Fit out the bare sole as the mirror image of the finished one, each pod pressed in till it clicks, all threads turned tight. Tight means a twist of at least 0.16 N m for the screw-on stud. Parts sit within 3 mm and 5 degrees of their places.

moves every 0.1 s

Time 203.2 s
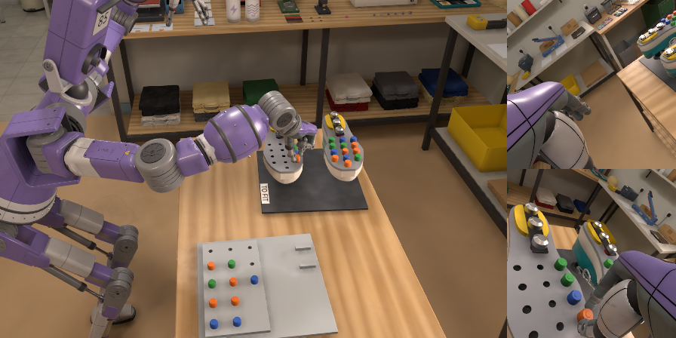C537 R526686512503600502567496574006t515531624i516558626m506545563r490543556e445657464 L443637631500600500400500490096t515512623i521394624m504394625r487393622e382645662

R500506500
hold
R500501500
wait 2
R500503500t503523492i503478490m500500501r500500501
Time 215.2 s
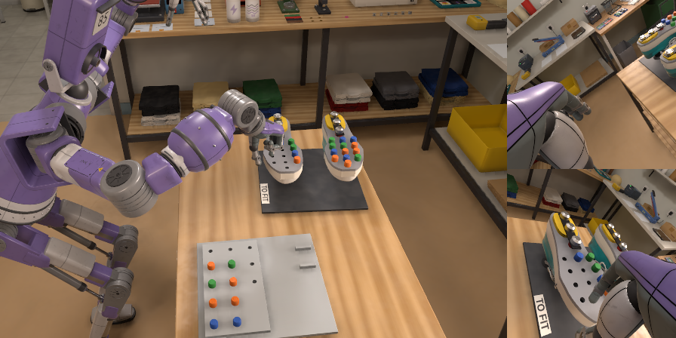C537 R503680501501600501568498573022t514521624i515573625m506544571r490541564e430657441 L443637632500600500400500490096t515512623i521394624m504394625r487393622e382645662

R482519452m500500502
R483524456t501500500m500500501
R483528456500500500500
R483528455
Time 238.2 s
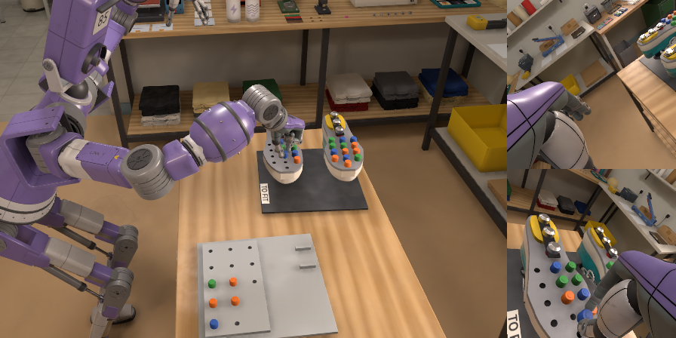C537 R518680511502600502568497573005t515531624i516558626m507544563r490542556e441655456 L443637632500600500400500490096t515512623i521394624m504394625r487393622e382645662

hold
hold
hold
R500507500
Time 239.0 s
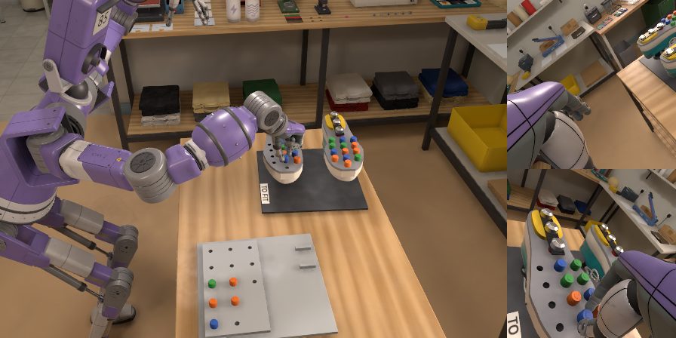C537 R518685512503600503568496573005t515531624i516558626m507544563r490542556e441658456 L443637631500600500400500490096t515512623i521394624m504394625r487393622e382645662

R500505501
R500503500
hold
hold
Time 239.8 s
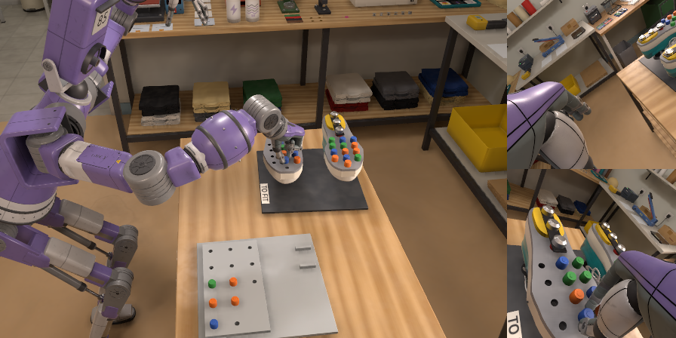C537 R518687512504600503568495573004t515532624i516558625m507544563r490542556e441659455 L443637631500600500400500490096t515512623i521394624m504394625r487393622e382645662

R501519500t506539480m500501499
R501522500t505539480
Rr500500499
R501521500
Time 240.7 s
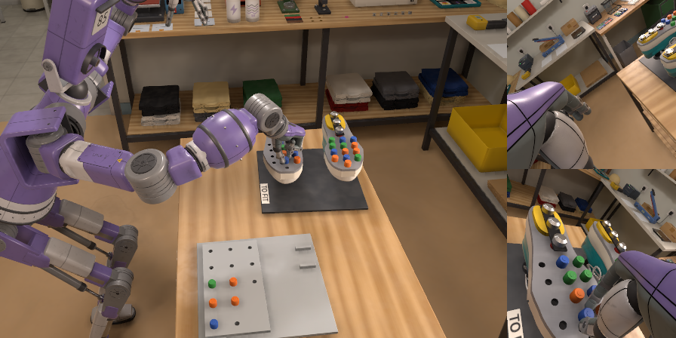C537 R518687512501600501568499573006t515531624i517559626m507545563r490543555e442659457 L443637632500600500400500490096t515512623i521394624m504394625r487393622e382645662

R499491499t499499500i499502500
R495484489t500500499e496490494 Le500500500
R491481478t500498500i500502500e489490484
R486488466t500492500i499509500m500499504r500499504
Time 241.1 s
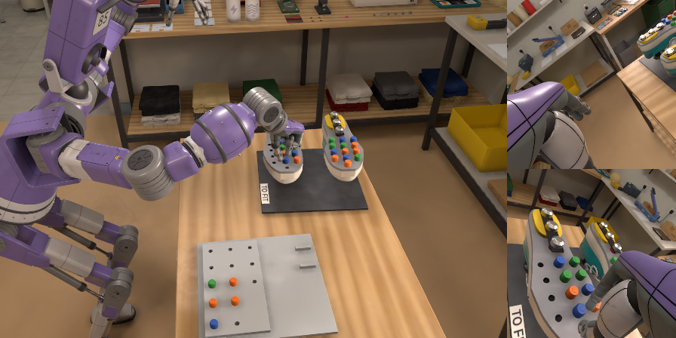C537 R516681507500600500568499573008t515530623i516561626m507545563r490543555e439655454 L443637632500600500400500490096t515512623i521394624m504394625r487393622e382645662

R482498458t500490501i499512500r500499505
R480507454m500499507r500499505
R480514456501499500500m499500505r500499505
R481519457t500499500m499500506r500499505
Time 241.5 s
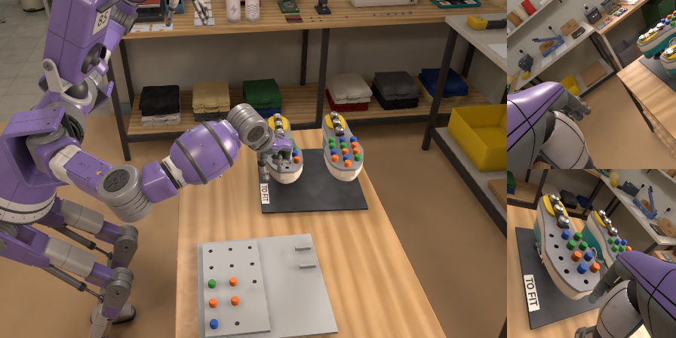C537 R507683488501600501568499574023t515521624i515573626m507544570r490541562e429659440 L443637631500600500400500490096t515512623i521394624m504394625r487393622e382644662

R482521457500500500500m500500502r500499504e471510472
R483521459m500500502e472507476
R482522458500500500500m500500502e472507478
R482522458
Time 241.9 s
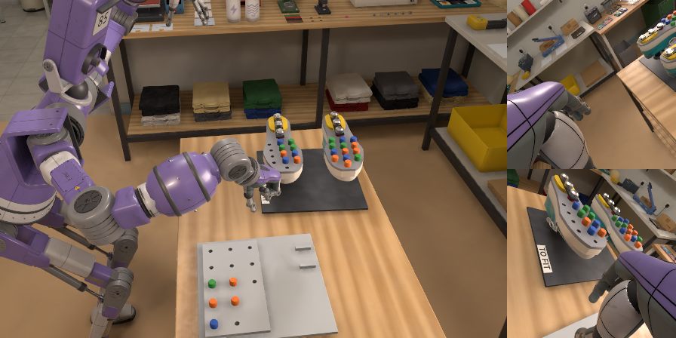C537 R499693470502600501567498574023t515521624i515573626m506544573r490540565e416663428 L443637632500600500400500490096t515512623i521394624m504394625r487393622e382645662

R481522457501500500500
R481521458m500500501
R482521457r500500501
R483522458
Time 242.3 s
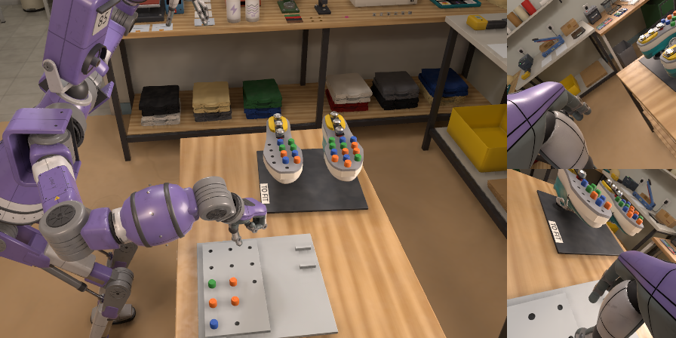C537 R491702451502600502567497574023t515521624i515573626m506544574r490540566e404666422 L443637631500600500400500490096t515512623i521394624m504394625r487393622e382645662

R482523459500500500500
R485521467
R489519475
R494512486500500500500
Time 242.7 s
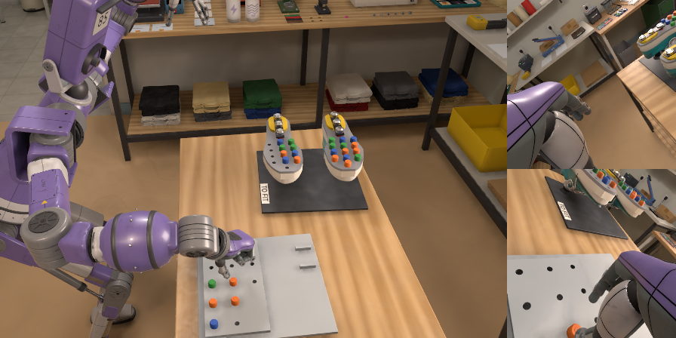C537 R484711436502600502567497574023t515521624i515573626m506544574r490540566e396667419 L443637631500600500400500490096t515512623i521394624m504394625r487393622e382645662

hold
hold
hold
R501508500t500505500i500494500
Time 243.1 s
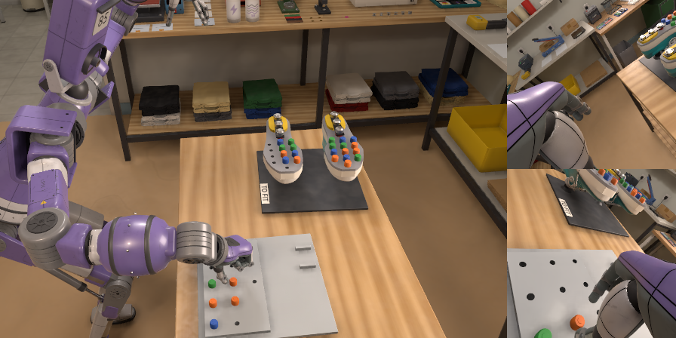C537 R484713435502600503567496574023t515521624i515573626m506544574r490540566e396667419 L443637632500600500400500490096t515512623i521394624m504394625r487393622e382645662

R501515500
R500514501i500494500
R500509501t500504500i500493500
R500505500i500493500
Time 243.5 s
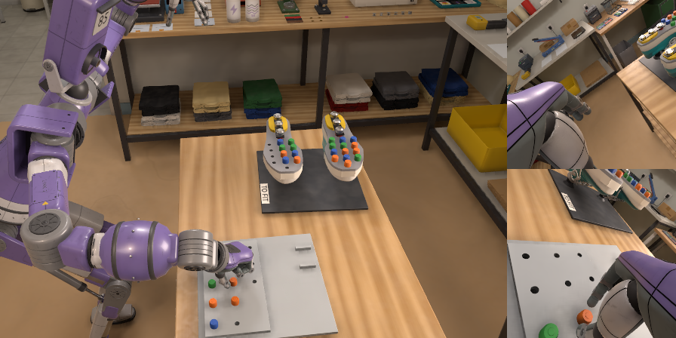C537 R484718435502600503567497574013t515527624i515565626m506544574r490540566e396668419 L443637632500600500400500490096t515512623i521394624m504394625r487393622e382645662

Rt500504500i500493499
Rt500504500i501493500
Rt500504500i501494500
Rt500501500i500499500
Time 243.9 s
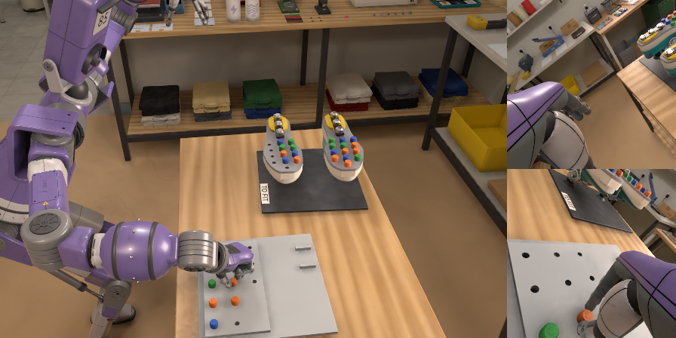C537 R484718435502600503567497574007t515529625i516559626m506544574r490540566e396668419 L443637632500600500400500490096t515512623i521394624m504394625r487393622e382645662

Rt501506498i501495497m500500499r500500499
Rt501511497i501490496m500500497r500500497
Rt501513496i502488495
Rm500500497r500500497
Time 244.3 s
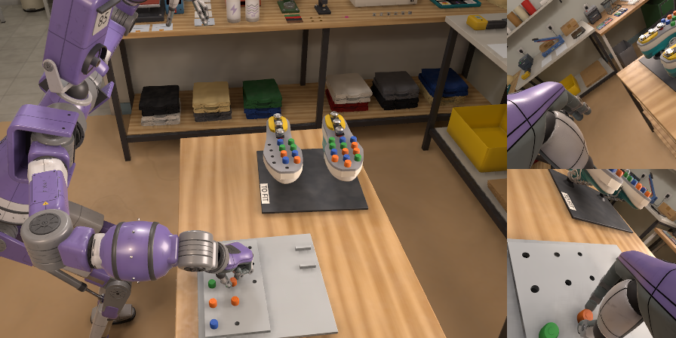C537 R484718435502600503567497574006t515530624i516558625m506544572r490541564e396668419 L443637631500600500400500490096t515512623i521394624m504394625r487393622e382645662

R500497500i502488496m500500497r500500497
R500493500m500500497r500500497
R500487500m500500497r500500497
R501482503
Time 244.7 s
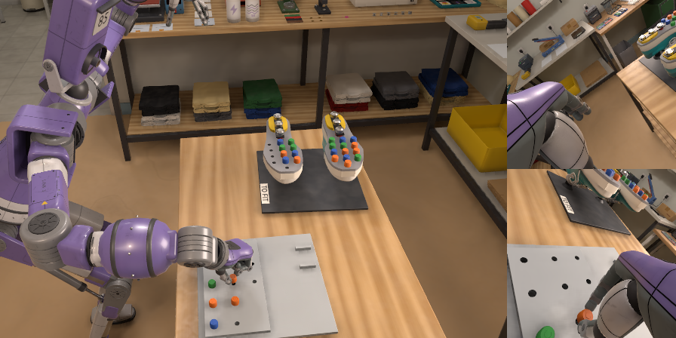C537 R484714435502600503567497574006t515530624i516558625m506544568r490541560e396668419 L443637631500600500400500490096t515512623i521394624m504394625r487393622e382645662

R508480517t501513497m500500497r500501497
R516479532
R520478540m500500497r500501498e521496508
R521478543e523494510
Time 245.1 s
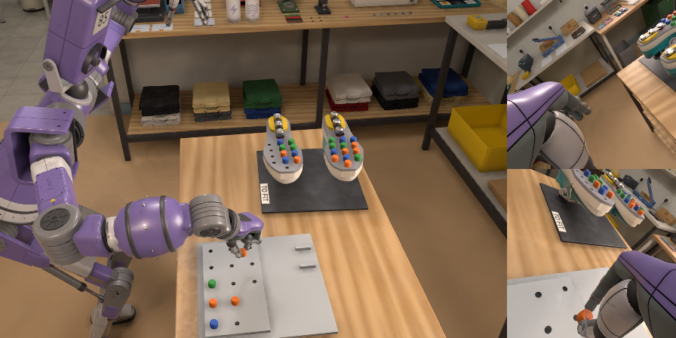C537 R491705449502600503567497574006t515530624i516558625m506544565r490542557e402667421 L443637632500600500400500490096t515512623i521394624m504394625r487393622e382645662

R520477543m500500497r500501499
R520477542
R521477542
R521478542
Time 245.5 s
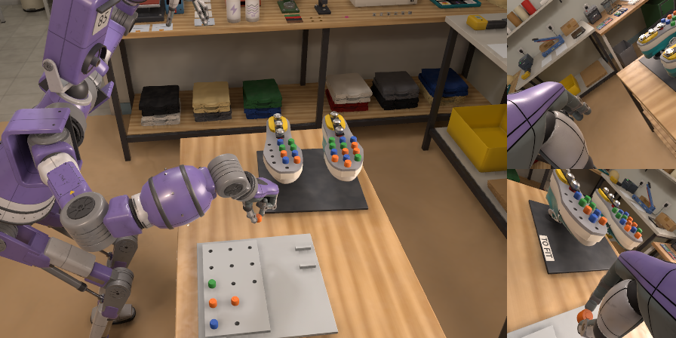C537 R500694468502600502567497574006t515530624i516558625m507544563r490543556e414665427 L443637631500600500400500490096t515512623i521394624m504394625r487393622e382645662

R520478543
R520478542
R520478541e528485526
R521477542
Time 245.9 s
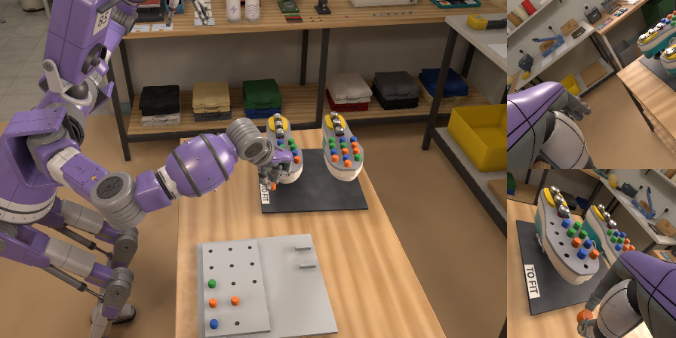C537 R509685486502600502567497574006t515530624i516558625m507544563r490543556e428660438 L443637631500600500400500490096t515512623i521394624m504394625r487393622e382645662

R521478543
R520482542
R517493536
R513504527
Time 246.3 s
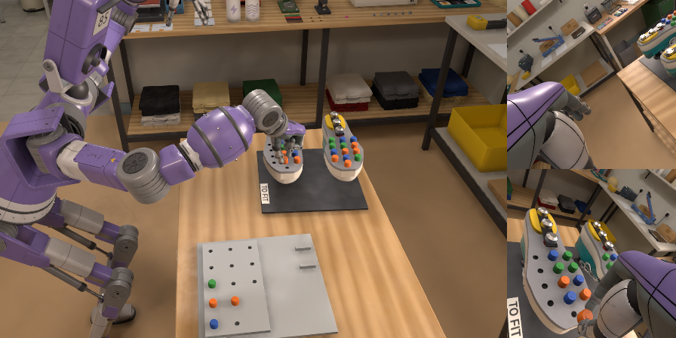C537 R518679503502600502567497574006t515530624i516558625m507544563r490543556e438655452 L443637632500600500400500490096t515512623i521394624m504394625r487393622e382645662

R508506515
hold
hold
hold
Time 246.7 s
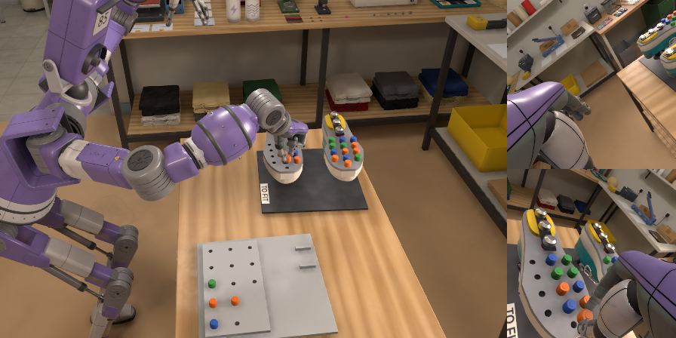C537 R519680506502600502567497574006t515530624i516558625m507544563r490543556e440656455 L443637631500600500400500490096t515512623i521394624m504394625r487393622e382645662

R499507500
R499513499
R499513499
R500508500
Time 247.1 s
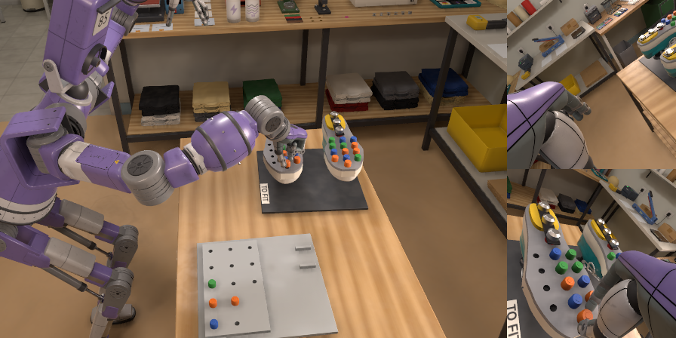C537 R519685506502600502567497574006t515530624i516558625m507544563r490543556e440658454 L443637631500600500400500490096t515512623i521394624m504394625r487393622e382645662

R500506500
R500506500
hold
hold
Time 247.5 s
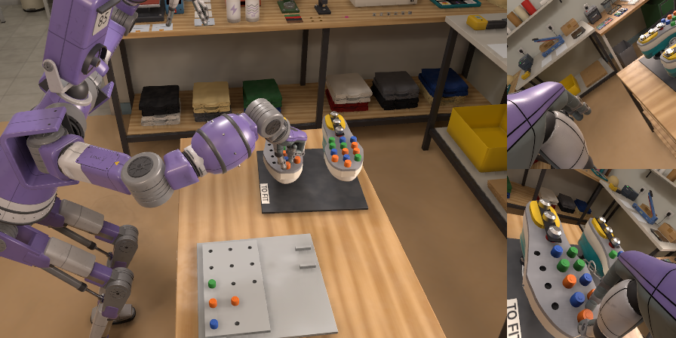C537 R519686506502600503567496574005t515531624i516558625m507544563r490543556e440659454 L443637632500600500400500490096t515512623i521394624m504394625r487393622e382645662

R500504499500501500500t503517494i503485494m500501501
R500506500t504529488i505473487r500500501
R500510500t506538480i508463478m500500501
R500515500r499500500e497503496
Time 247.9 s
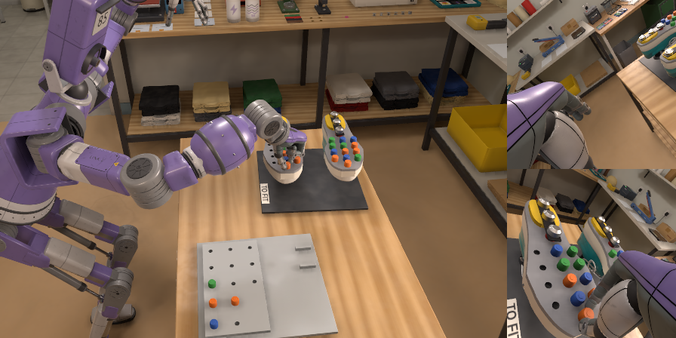C537 R519687506503600503568495573004t515533623i516558625m507545564r490543557e439660453 L443637631500600500400500490096t515512623i521394624m504394625r487393622e382645662

R500519500t506537481i508461477m500500499
R501521499t505537481r500501499
R501521499
hold
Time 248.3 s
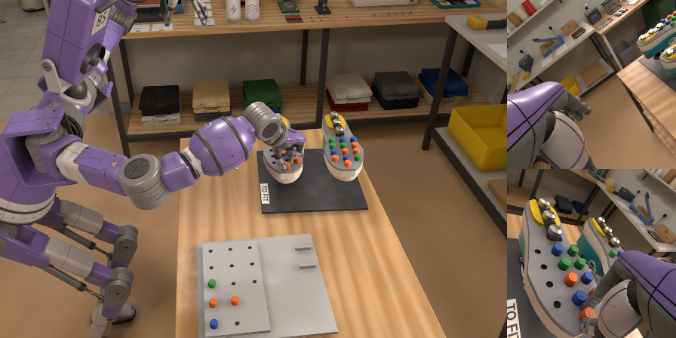C537 R518687506505600504568494573003t514533623i516559625m507545563r490543556e439659452 L442637631500600500400500490096t515512623i521394624m504394625r487393622e382645662

hold
R501510500497499504500t503520493i504479491
R501501500496499505500t501500500i500499500
R501496500497500503500t500499500i499501500
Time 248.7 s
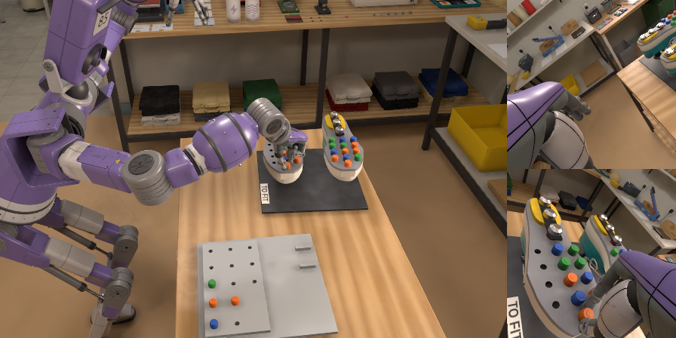C537 R519687506500600501568499574006t514531624i517560626m507545563r490544556e440658454 L443637632500600500400500490096t515512623i521394624m504394625r487393622e382645662

R499491498t500499500i499502500
R494484487t499500499i499502499
R489482475t500498500i500502500
R484492463t500492501i499509500m500499504r500498504
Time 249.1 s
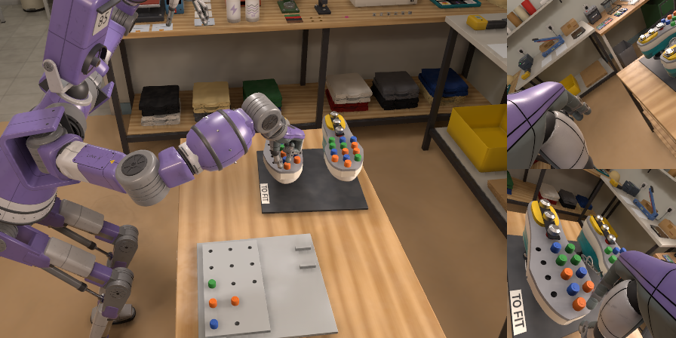C537 R515681498501600500568500573009t514530623i516563625m507545563r490543556e438656451 L443637632500600500400500490096t515512623i521394624m504394625r487393622e382645662

R480504454501500500500t501490501i500511500r500497506
R479513451m500499508r500497507e471510464
R478516450i500504500m500499507r500499505e469507466
R478517451500500500500m500500506r500500504
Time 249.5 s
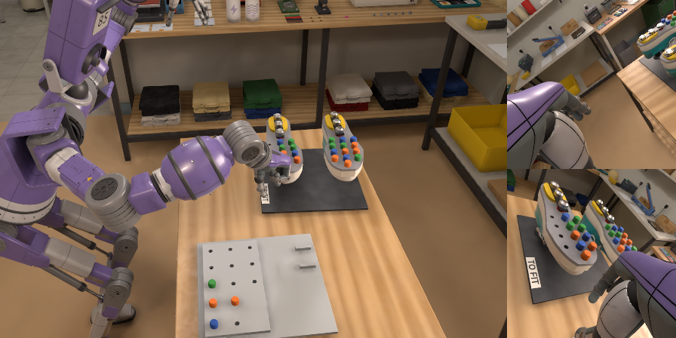C537 R505686476501600501568499573022t515521624i515573625m507543572r490540564e426660436 L443637631500600500400500490096t515512623i521394624m504394625r487393622e382645662

R479516453
R479516452
R479517451
R479517451501500500500m500500501
